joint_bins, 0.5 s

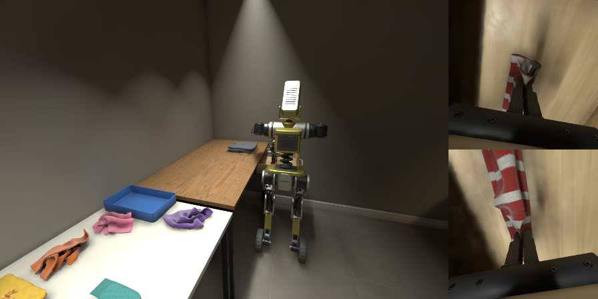R joints 80 -13 -116 78 -95 65 -86, 334 120 744, 0 0 -100, 0 -100 0, 5. L joints 76 18 -104 60 -93 68 -135, 532 120 744, 0 0 -100, 0 -100 0, 4. Torso joints 382. Base. Camera -1458 -6 1430, 90 32 -29, 33 -94 -3

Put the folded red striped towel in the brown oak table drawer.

124 134 117 132 123 115 131 0 119 114 127 110 127 122 126 9 127 128 128 128
